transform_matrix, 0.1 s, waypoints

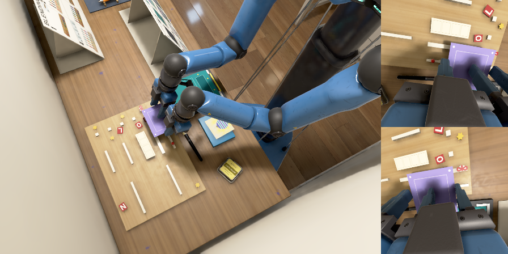R 527 -122 65, 35 9 -93, 2 -100 -8, 52. L 529 -18 64, 35 -3 -94, -3 -100 2, 0. Base. Camera 686 328 1022, -23 -32 -92, -89 45 6
right matrix: 0.935 0.024 0.353 0.527 -0.007 -0.996 0.087 -0.122 0.354 -0.084 -0.932 0.065; gripper: 0.052
left matrix: 0.938 -0.032 0.346 0.529 -0.022 -0.999 -0.031 -0.018 0.347 0.021 -0.938 0.064; gripper: 0.000
base: 0.000 0.000 0.000

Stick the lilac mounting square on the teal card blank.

right matrix: 0.941 0.016 0.337 0.446 -0.015 -0.996 0.091 -0.143 0.337 -0.091 -0.937 0.064; gripper: 0.050
left matrix: 0.940 -0.044 0.339 0.448 -0.029 -0.998 -0.050 -0.039 0.341 0.037 -0.939 0.064
base: -0.001 0.001 0.001
